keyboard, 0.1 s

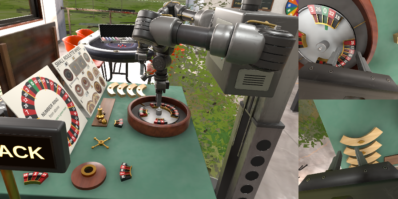R -18 440 1262, 0 100 0, -2 0 -100, 41. L 78 491 965, 0 100 0, -4 0 100, 49. Base. Camera 557, 3 45 89, 100 -6 0

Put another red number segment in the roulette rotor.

L> a6 r6 s9 k1 e1 j1
